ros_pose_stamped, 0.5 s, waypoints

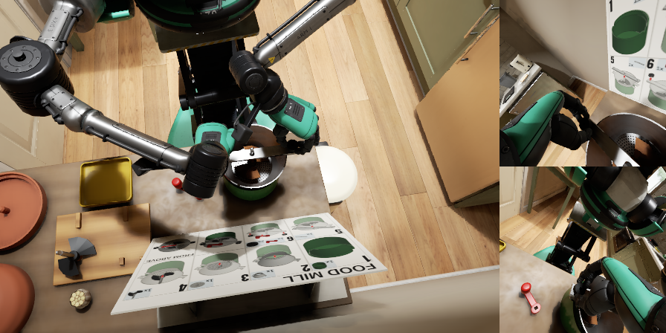R 450 -64 142, 0 0 -100, -97 23 0, 16, tips 15 32 124, 23 65 125, 6 62 124, -10 43 56, -22 41 51. L 464 112 141, 0 0 -100, -50 -87 0, 17, tips 15 -29 124, 24 -61 125, 6 -62 125, -10 -43 56, -22 -42 51. Base. Camera 736 -51 800, -35 9 -93, 24 97 0
right_pose: {position: {x: 0.4500, y: -0.0645, z: 0.1417}, orientation: {x: -0.619, y: 0.786, z: 0.001, w: 0.001}}
right_gripper: {position: 0.0165}
right_thumb: {thumb_x: 0.0146, thumb_y: 0.0318, thumb_z: 0.1237}
right_index: {index_x: 0.0231, index_y: 0.0647, index_z: 0.1251}
right_middle: {middle_x: 0.0056, middle_y: 0.0620, middle_z: 0.1238}
right_ring: {ring_x: -0.0100, ring_y: 0.0433, ring_z: 0.0556}
right_little: {little_x: -0.0218, little_y: 0.0414, little_z: 0.0508}
left_pose: {position: {x: 0.4643, y: 0.1121, z: 0.1409}, orientation: {x: -0.967, y: 0.256, z: -0.002, w: 0.001}}
left_gripper: {position: 0.0169}
left_thumb: {thumb_x: 0.0153, thumb_y: -0.0293, thumb_z: 0.1242}
left_index: {index_x: 0.0239, index_y: -0.0606, index_z: 0.1249}
left_middle: {middle_x: 0.0057, middle_y: -0.0619, middle_z: 0.1249}
left_ring: {ring_x: -0.0104, ring_y: -0.0433, ring_z: 0.0555}
left_little: {little_x: -0.0220, little_y: -0.0421, little_z: 0.0506}
base: {forward: 0.0000, left: 0.0000, turn_left: 0.000}

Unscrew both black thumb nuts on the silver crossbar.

right_pose: {position: {x: 0.4501, y: -0.0668, z: 0.1403}, orientation: {x: -0.619, y: 0.785, z: -0.006, w: 0.002}}
right_gripper: {position: 0.0187}
right_thumb: {thumb_x: 0.0147, thumb_y: 0.0305, thumb_z: 0.1237}
right_index: {index_x: 0.0229, index_y: 0.0655, index_z: 0.1250}
right_middle: {middle_x: 0.0054, middle_y: 0.0627, middle_z: 0.1236}
right_ring: {ring_x: -0.0102, ring_y: 0.0436, ring_z: 0.0553}
right_little: {little_x: -0.0213, little_y: 0.0414, little_z: 0.0509}
left_pose: {position: {x: 0.4643, y: 0.1126, z: 0.1413}, orientation: {x: -0.967, y: 0.253, z: -0.001, w: 0.002}}
left_gripper: {position: 0.0192}
left_thumb: {thumb_x: 0.0152, thumb_y: -0.0280, thumb_z: 0.1243}
left_index: {index_x: 0.0234, index_y: -0.0614, index_z: 0.1247}
left_middle: {middle_x: 0.0061, middle_y: -0.0628, middle_z: 0.1249}
left_ring: {ring_x: -0.0106, ring_y: -0.0436, ring_z: 0.0554}
left_little: {little_x: -0.0216, little_y: -0.0420, little_z: 0.0505}
base: {forward: -0.0001, left: 0.0000, turn_left: 0.000}
